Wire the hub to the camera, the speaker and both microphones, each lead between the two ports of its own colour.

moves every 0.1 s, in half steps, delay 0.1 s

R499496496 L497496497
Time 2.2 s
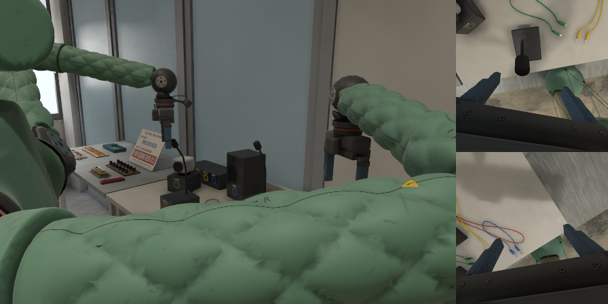C514 R572567439500600500530500405110e564529314 L447563535500600500531500405110e323484526

R498494499 L497494497
R498488499e501496510 L500488498e514496513
R498480499e501488510 L500480498e514488513
R499472496e501480510 L499472496e514478513
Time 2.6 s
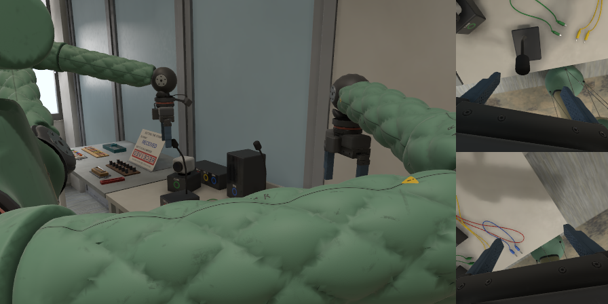C514 R572566439500600500530500405110e564529314 L447561535500600500531500405110e323483526

R499466496e501472510 L497466497e511472512
R497458497e501464510 L497458497e511466512
R497450497e501462510 L497450497e511464512
R498444499e501460512 L499444496e511462512
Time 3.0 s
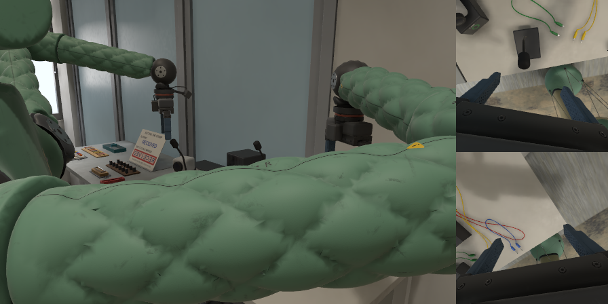C514 R572558439500600500530500405110e564522314 L447554535500600500531500405110e323477525

R500446498e501458512 L500446498e513460511
R500454498e501460510 L498454499e513460511
R499460496e501466510 L497458497e514464513
R497456497e501462510 L499454496e514462513
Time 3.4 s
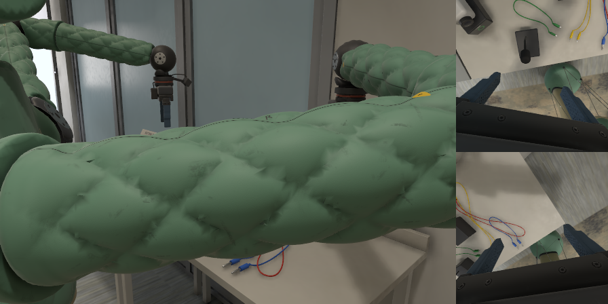C514 R572548439500600500530500405110e564512314 L447543535500600500531500405110e322467525

R497456497e501462510 L499456496e514464513
R497456497e501464510 L498456499e514464513
R499456496e501464512 L498456499e514464513
R500456498e501464512 L499456496e514464513
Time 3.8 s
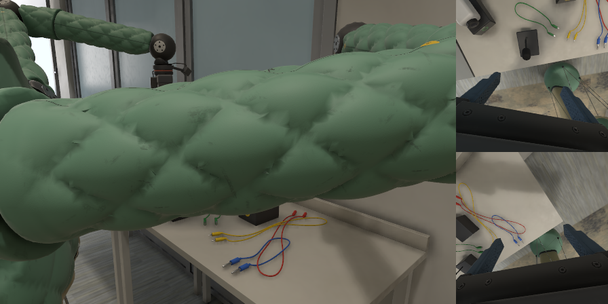C514 R572539439500600500530500405110e564503314 L447534535500600500531500405110e322458525

R500458498e501466512 L499458496e514464513
R497458497e501464510 L497456497e514464513
R497456497e501462510 L497454497e514462513
R497454497e501462512 L497454497e514462513
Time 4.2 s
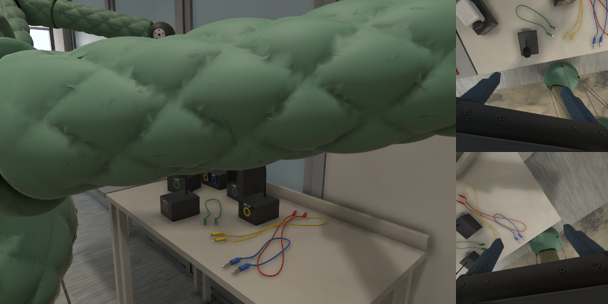C514 R572530439500600500530500405110e564494314 L447525535500600500531500405110e322449525

R499452496e501462512 L497452497e514462513
R499454496e501460512 L500454498e514462513
R497458497e501464512 L500458498e516464513
R497460497e501468512 L497460497e514468513
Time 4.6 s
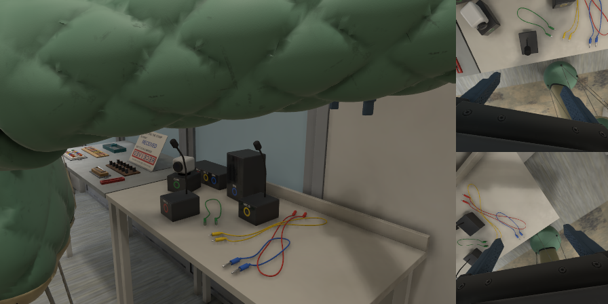C514 R572520439500600500530500405110e564485314 L447516535500600500531500405110e322440525

R500458498e501466512 L497456497e514466513
R499456496e501464512 L499456496e514464515
R497456497e501464512 L499456496e514464515
R497456497e501464512 L497456497e514464513
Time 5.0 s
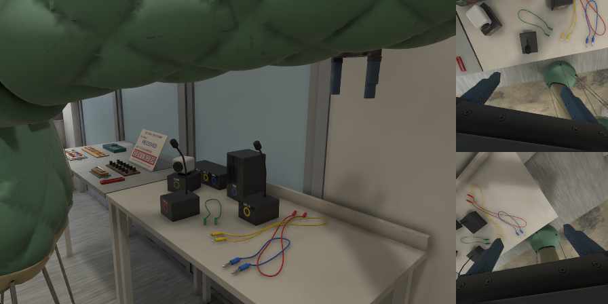C514 R572512439500600500530500405110e564476314 L448507535500600500531500405110e322431525

R497456497e501464512 L497456497e514464513
R499456496e501464512 L497458497e514464515
R499456496e501462512 L497456497e514464515
R500454498e501460512 L499452496e516460513
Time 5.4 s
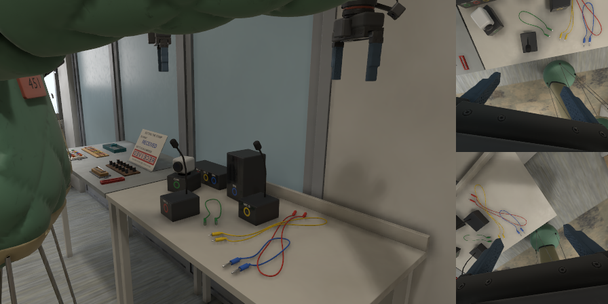C514 R572503439500600500530500405110e564467314 L447499535500600500531500405110e322422525

R497454497e501462512 L499454496e516462513
R497462497e501468512 L497460497e514468515
R497468497e501470512 L497466497e515468517
R497478497e501478512 L497476497e517476516
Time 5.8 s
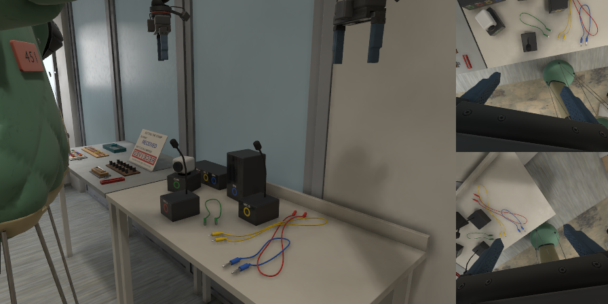C514 R572494439500600500530500405110e564458313 L447490535500600500531500405110e322413525

R499484496 L499486496e517488516
L499492496
hold
hold
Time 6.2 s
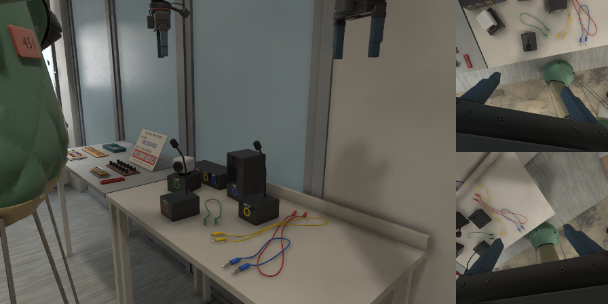C514 R572492439500600500530500405110e564454313 L447488535500600500531500405110e323409526

hold
hold
B501501502
B503506509
B507515522
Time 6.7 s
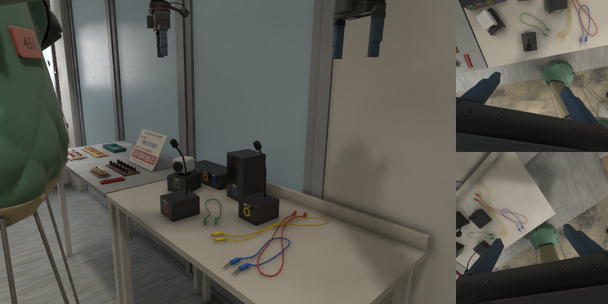C514 R572492441500600500531500405110e565454316 L446488535500600500532500405110e321409526

B512524535
B516531546
B518537555
B519542562
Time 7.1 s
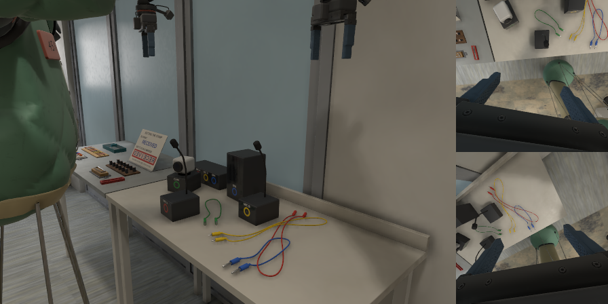C514 R565492472500600500542500409110e570454342 L429488552500600500542500409110e309409528

B520544565
B520543564
B519539558
B517535552
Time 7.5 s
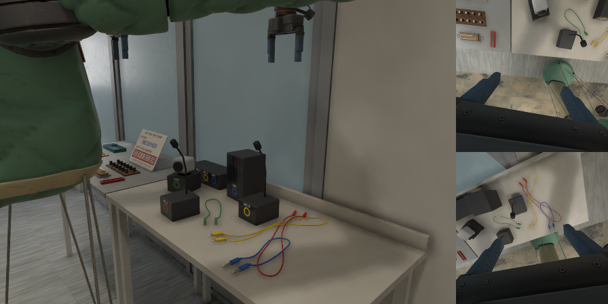C514 R542492524500600499558499418110e573454394 L394489577500600499558499419110e281409528

B513527541
B509519528
B505510515
hold
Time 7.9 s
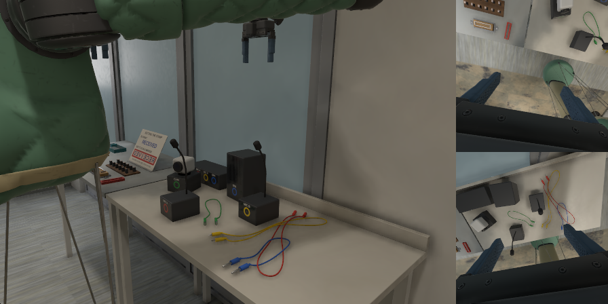C514 R526492550500600499566499425110e571454428 L373488586500600500567500425110e264409526

hold
hold
hold
hold
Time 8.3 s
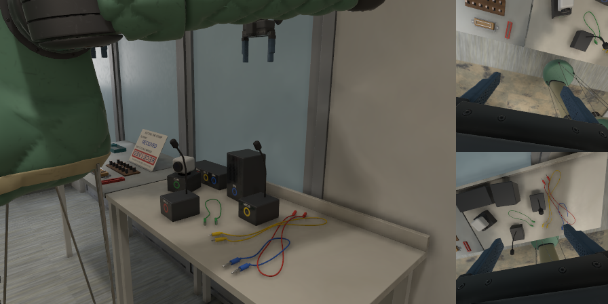C514 R527492549500600500567500425110e570454431 L374487585500600500567500426110e263409526

hold
hold
hold
hold
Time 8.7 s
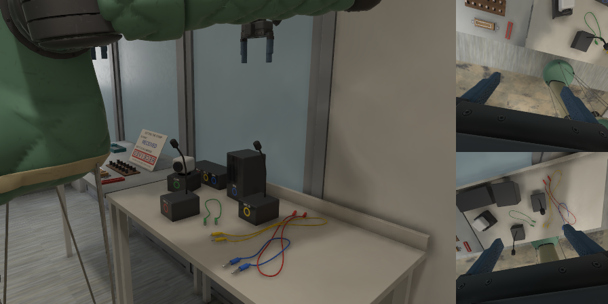C514 R526492551500600499567500425110e570454432 L373488587500600499567500426110e263409527

R502496491 L502494491
L499498496
L498500500
L497502503500498498500e502518522
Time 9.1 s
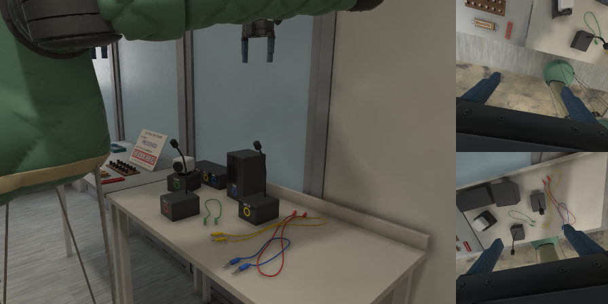C514 R527492549500600500567500425110e570454431 L373488586500600500567500426110e263409527

L497506505499496496500e498528525
L498508507497496495500e499532529
L500508506497494495500e498536532
L502512508497494495500e497544536
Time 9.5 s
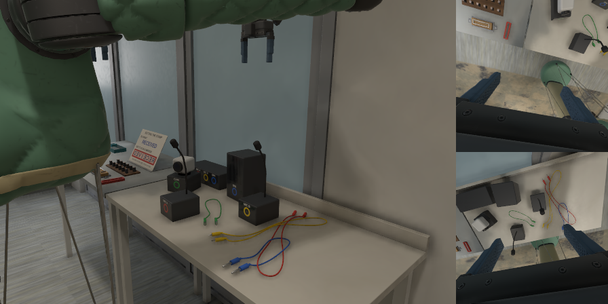C514 R526492550500600500567500425110e570454432 L373490588503600498569496427110e261413528

L502516510497492495500e495552538
L503520514496492493500e496558540
L506524515496492493500e497564544
L508528516494492493500e500568549
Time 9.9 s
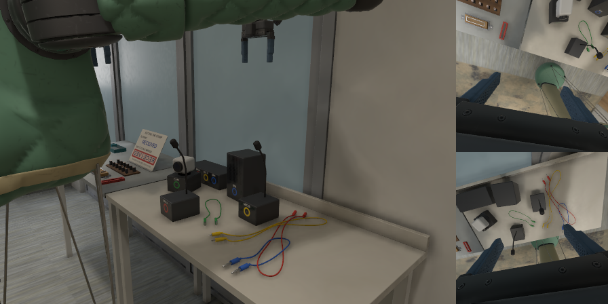C514 R526492550500600500567500425110e570454432 L374495591508600495572491432110e259422532

L513530517494492491500e502572549
L519530518494492491500e505578552
L525532516494492493500e510578555
L529534517492492494500e517578560
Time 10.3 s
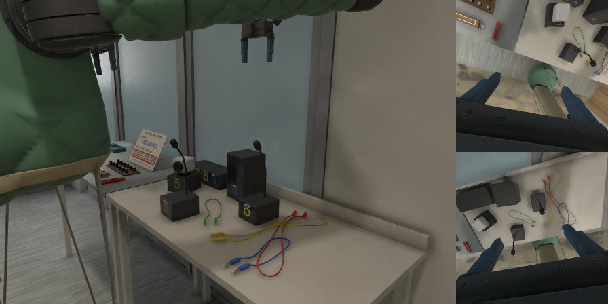C514 R526492550500600500567500425110e570454432 L377502596515598491576483437110e257436539

L535536516492492494500e522580561
L539534517492494494500e528580563
L545534515492496494500e535576563
L551534514495496495500e541570564
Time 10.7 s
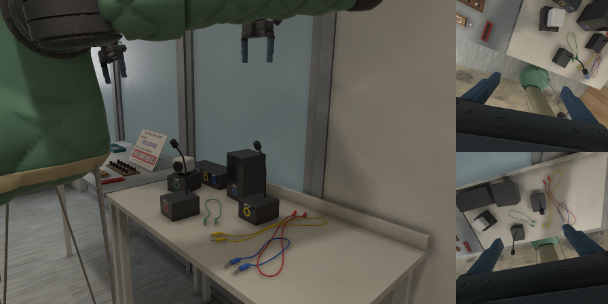C514 R526492550500600500567500425110e570454431 L386511601521597485578474443110e261455552

L557532512495496497500e548568566
L559528512493496498500e552564565
L563526511e558558566
L566522508496498501500e564548566
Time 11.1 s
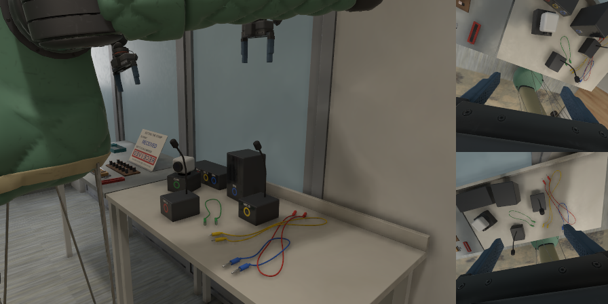C514 R526492550500600500567500425110e570454431 L397518605523595481579470446110e268465561

L567518506496498501500e568538563
L567516504
L565512504499500502500
L563508503e570526555
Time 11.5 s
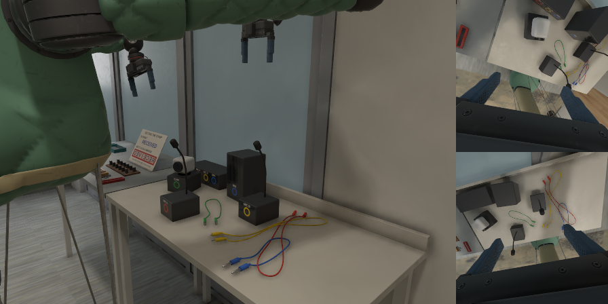C514 R526492550500600500567500425110e570454431 L414523607521595478580470447110e283474575

Re493502514 L562506501501500504500e571516550
L558502502e568510547
L562498501503500505500e574508549
L558494500503500505500e571498546
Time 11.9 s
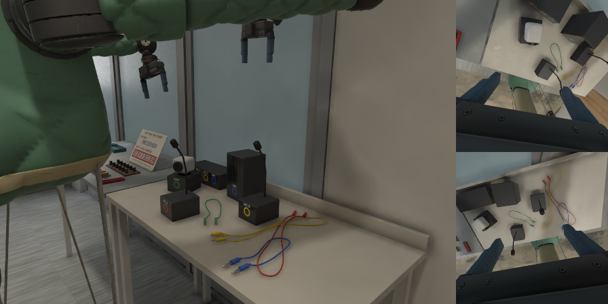C514 R526492550500600500567500425110e570454431 L425525608519596479580472447110e291476581

L545496499503500503500e560496534
L543494497503500503500e555498531
L536494497503500503500e551496530
L529494499503500503500e548496525
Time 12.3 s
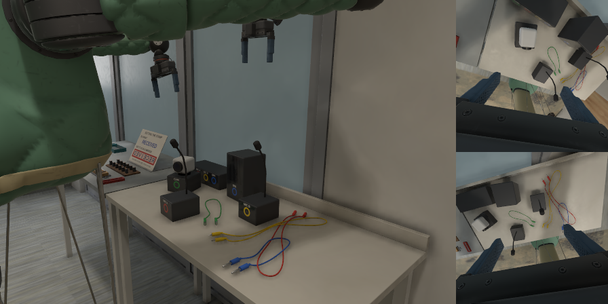C514 R526492550500600500567500425110e570454431 L436524608516597480581476447110e302475588

L524492498e543496522
L520494497502500501500e535498518
Re494506516 L514494497502500501500e531496515
L509496496
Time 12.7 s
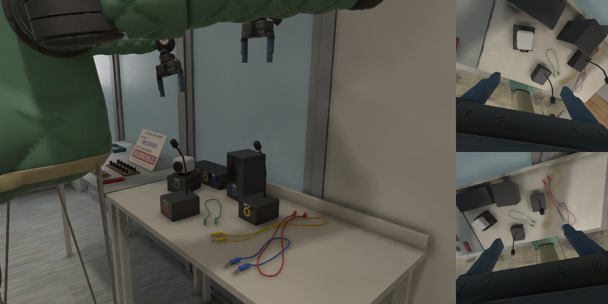C514 R526492550500600500567500425110e570453431 L441524609514597482582478446110e308473591

hold
hold
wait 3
L499494496
L499492494
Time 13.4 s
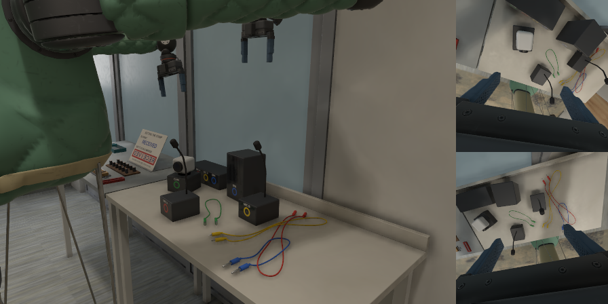C514 R526492550500600500567500425110e570453431 L441524609514597482582479446110e310473591

hold
hold
hold
R504524484500514500492 L505520505500500500492
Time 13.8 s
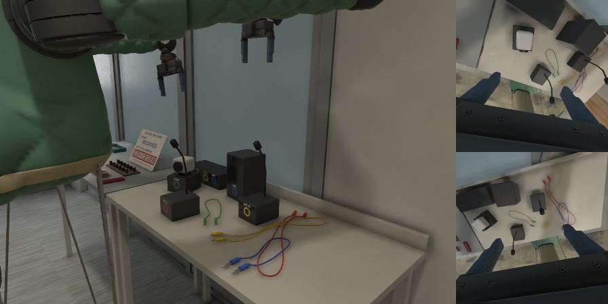C514 R526492550500600500567500425110e570453431 L441523609514597482582479446110e309473591

R511552470500530500479 L514548515500500500478
R518580458500544500500 L522576523498500500500
R521594451502554500486 L526594530499500502482
R522604447500558500500 L527602534498498500500e555522521
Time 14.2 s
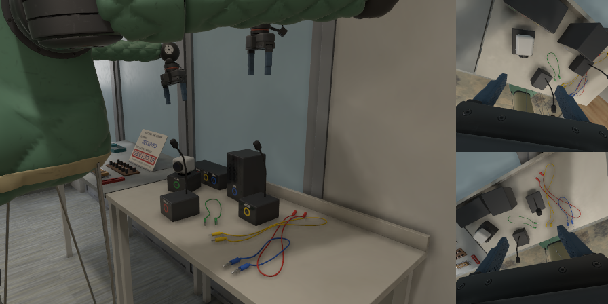C514 R530508542500600500541500409075e574461423 L445539614513597481582479446073e315477594

R521606445500560500487 L525604535496498501486
R519602446500560500500 L523598535496498501500
R519600446500558500486 L523600533496498501487
R520602448500558500500 L522602531494498500500
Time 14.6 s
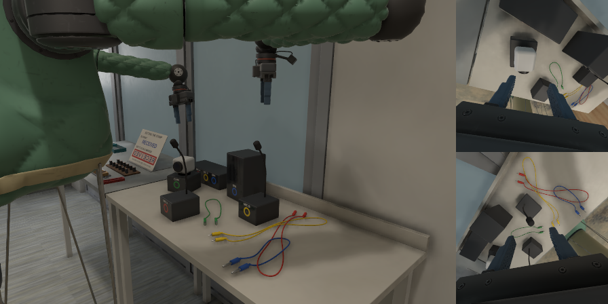C514 R534529533500600500502500400051e577470415 L450559622512597478583478448049e322480596

R520604448502558500487 L524602529492498500500e577544518
R522606447502560500500 L522604530492498502500e578542515
R522602447500558500487 L521604526492498502500e577548511
R522602447500558500500 L520606522490496501500e581558508
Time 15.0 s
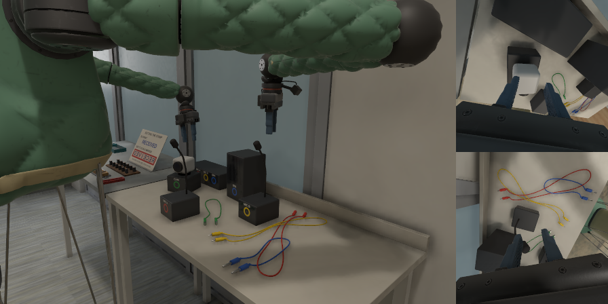C514 R539552522500600500459500409025e580482403 L455583629512595472583475451046e334489599

R520602448500558500496 L517604516488496501500e582562504
R520602448500558500500 L513602509488498501500e581564500
R519606446500560500500 L507598502490498501500e578564499
R522602447502560500500 L503580497494498501500
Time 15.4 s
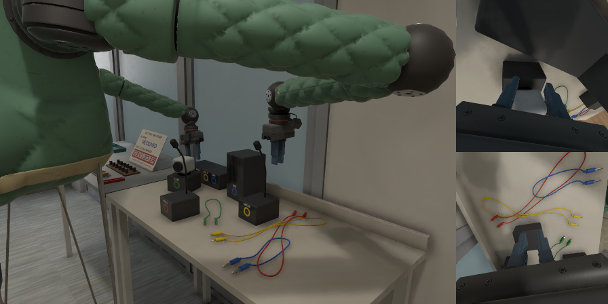C514 R543576511500600499424500435018e580494393 L459606632511592462585471455046e348500600

R522604447502560500500 L498566492
R522604447500558500500 L496548493
R520604448500558500500e487556474 L499536494
R520600449500556500500e486554477 L499516496
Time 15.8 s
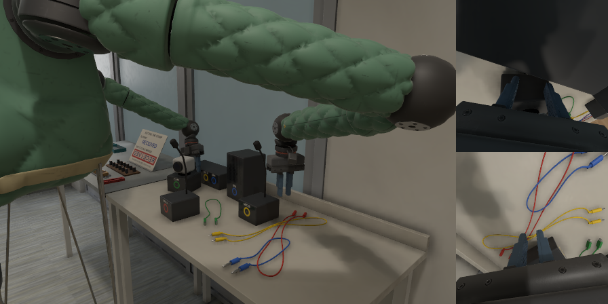C514 R548599500500600500403500475018e579506383 L459620632511591461585471456046e353508599

R519592452500552500500e486550477
R515572463501542498500 L500496498
R510550475501530498500
R505522486500514500500
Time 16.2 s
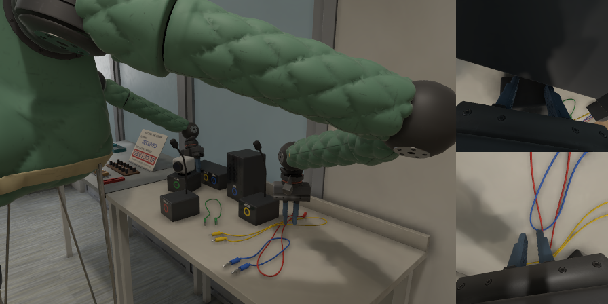C514 R552617492500600500401500510018e576516376 L459622631511591461585471456046e354510598

R500506494500504500500
hold
hold
hold
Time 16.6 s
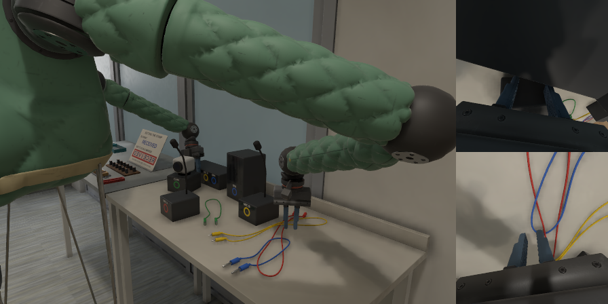C514 R552620491500600500401500514018e575518375 L459622632511591461585471456046e354510598

hold
R501496496
R501494496
hold
hold
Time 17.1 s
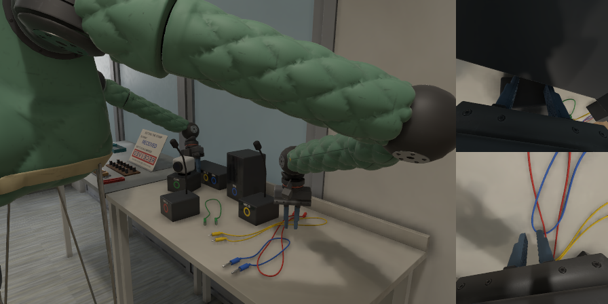C514 R553619490500600500401500514018e575517374 L459622631511591461585471456046e354510598

hold
L496496491
L494496483
L491496482
L489496480
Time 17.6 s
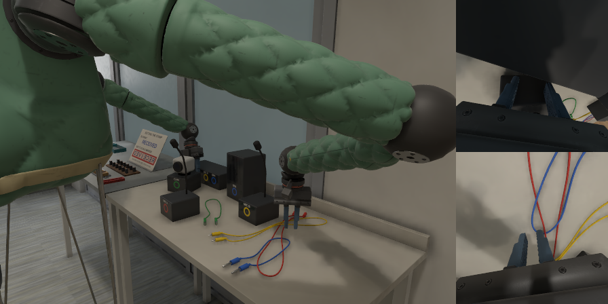C514 R552619490500600500401500514018e575517374 L458622630511591461585471456046e353509598

L488496476
L486496470
L485498465
L482498463e502500500
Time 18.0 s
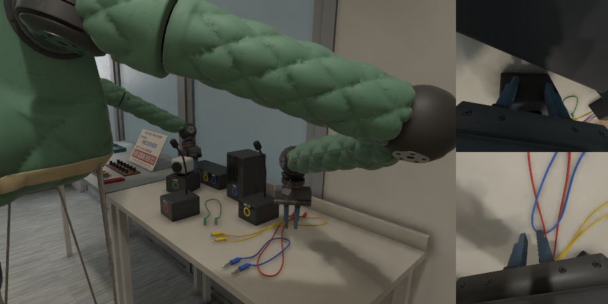C514 R553619491500600500401500514018e575517374 L456622626512592462585471456046e349508598

L483498465
L486498469
L487500474
hold
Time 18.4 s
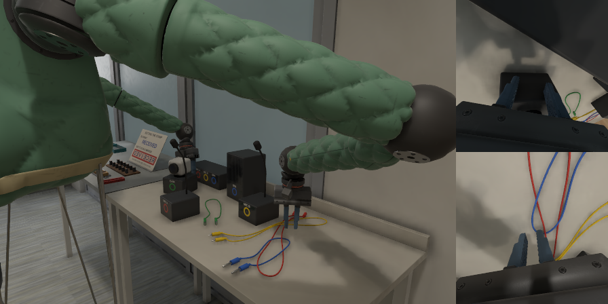C514 R553619490500600500401500514018e575517374 L454622622512592462585471457046e345507598

hold
hold
R500518498 L503488503
R498540499 L507472513
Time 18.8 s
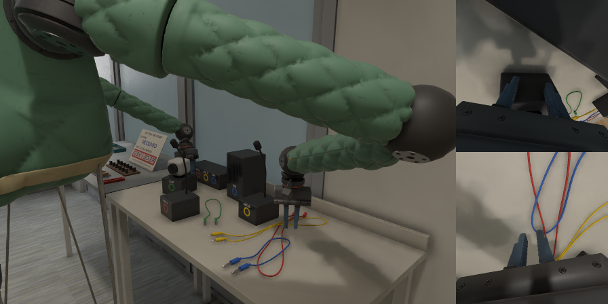C514 R553619491500600500401500514018e575517374 L453622621512592462585471456046e345507598

R498550499500500502500 L510446514
R500546500 L512430505500504498497
R500538500 L531426490503512489500e507482504
R498528499 L553432474507522478500e518486506
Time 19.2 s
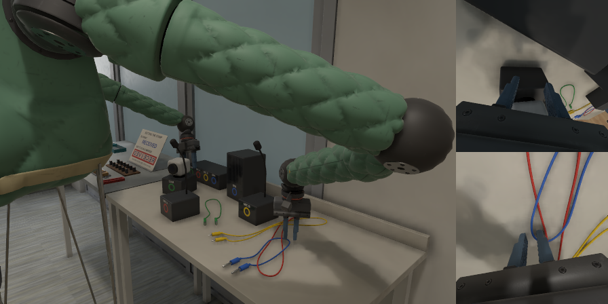C514 R552630491499600500401499514018e574522376 L456610623512591461584469454046e344504599

R499516496 L563440457507526471500
R499506496502500500482 L560446445505528470496
L546454437500528469500
R503498497 L536454429498526468497
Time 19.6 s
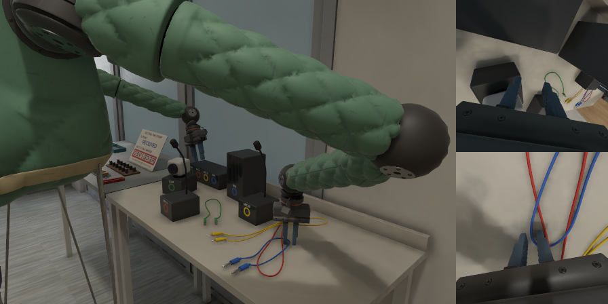C514 R552633491500600501401500514006e573525377 L469598614524589462565456438039e343501599

R523494502 L517458419497524470500e484508496
R549490506 L504462410495524470500e480506495
R564492509 L493462409493524473500
R570496509 L487460408489522474500
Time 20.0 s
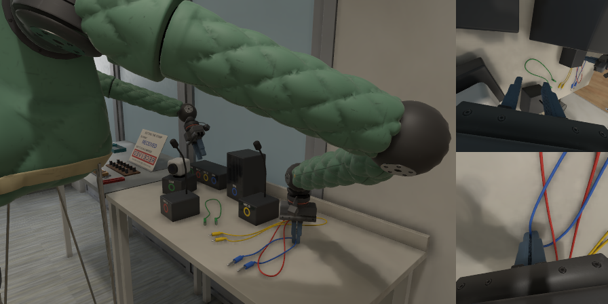C514 R559632492500600501401499514002e573524377 L472590597535581454541442429036e337501598

R572498507 L486464413488520476500
R573498504e502494524 L489468422488518478500
R572498500 L494476442490514486500
R572496498 L495484462494510491500
